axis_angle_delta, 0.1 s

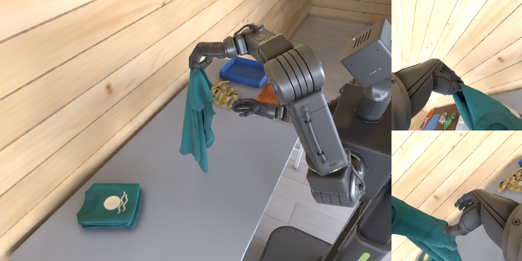R 458 -93 276, 62 78 -6, 79 -62 1, 51, tips 12 8 104, 18 71 106, 3 72 105, -10 72 102, -24 73 92. L 554 58 521, 48 32 -82, -74 -35 -57, 0, tips 10 -35 104, 19 -40 105, 3 -41 106, -11 -38 102, -24 -40 92. Base. Camera 131 719 981, 40 -61 -68, -86 -51 -5

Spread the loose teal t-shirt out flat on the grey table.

right position: 0.1 1.5 -0.2; rotation: 0.07 -0.03 -1.00 7.5; thumb: 0.0 -0.1 0.0; index: 0.0 0.1 0.0; ring: 0.0 0.0 0.0; little: 0.0 -0.1 0.0
left position: 0.3 -1.1 0.0; rotation: -0.15 -0.81 -0.56 0.1; gripper: 0.0; thumb: 0.7 -3.2 -1.9; index: -0.4 1.7 -0.9; middle: 0.1 1.3 -0.7; little: 0.0 0.0 0.0
base: 0.0 0.0 0.0
